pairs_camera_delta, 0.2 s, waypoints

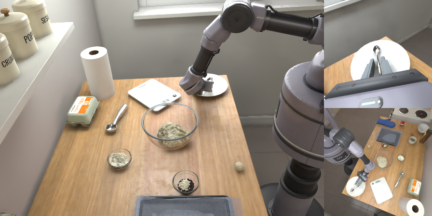R 212 -108 1381, 37 -4 93, 91 21 -35, 24. Camera 813, -6 -78 -62

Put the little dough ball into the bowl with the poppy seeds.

position x=+1 y=+2 z=-17 rotation rx=-2.7 ry=-1.1 rz=+0.9
